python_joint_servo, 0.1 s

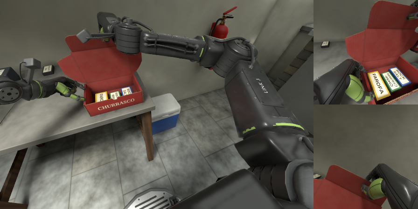R joints 102 29 -86 97 21 -59 88, 648 -28 275, 73 26 -64, 66 -1 75, 0, tips 16 41 122, 17 53 125, 6 44 66, -9 40 58, -21 40 53. L joints 90 51 -86 96 84 -41 62, 581 120 90, 0 -65 -76, -100 0 -1, 39, tips 15 -10 124, 15 -85 125, 6 -44 74, -10 -41 66, -22 -39 60. Torso joints 233. Base. Camera 95 -29 424, 65 -26 -72, -38 -93 0
right.servo_j([1.774, 0.507, -1.493, 1.697, 0.359, -1.028, 1.537])
right.gripper.move(0.000)
right.move_thumb(0.016, 0.041, 0.122)
right.move_index(0.017, 0.053, 0.125)
right.move_middle(0.006, 0.044, 0.066)
right.move_ring(-0.009, 0.040, 0.058)
right.move_little(-0.021, 0.040, 0.053)
left.servo_j([1.565, 0.882, -1.507, 1.680, 1.464, -0.717, 1.086])
left.gripper.move(0.039)
left.move_thumb(0.015, -0.010, 0.124)
left.move_index(0.015, -0.085, 0.125)
left.move_middle(0.006, -0.044, 0.074)
left.move_ring(-0.010, -0.041, 0.066)
left.move_little(-0.022, -0.039, 0.060)
torso.move(0.233)
base.move(0.000, 0.000, 0.000)

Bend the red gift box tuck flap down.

right.servo_j([1.633, 0.538, -1.525, 1.790, -0.106, -1.048, 1.734])
right.move_thumb(0.018, 0.060, 0.114)
right.move_index(0.021, 0.029, 0.112)
right.move_middle(0.006, 0.044, 0.063)
right.move_ring(-0.010, 0.041, 0.056)
right.move_little(-0.021, 0.041, 0.052)
left.servo_j([1.567, 0.878, -1.508, 1.674, 1.466, -0.720, 1.081])
left.move_thumb(0.012, -0.010, 0.124)
left.move_index(0.015, -0.084, 0.125)
left.move_ring(-0.010, -0.040, 0.066)
left.move_little(-0.021, -0.039, 0.060)
torso.move(0.231)
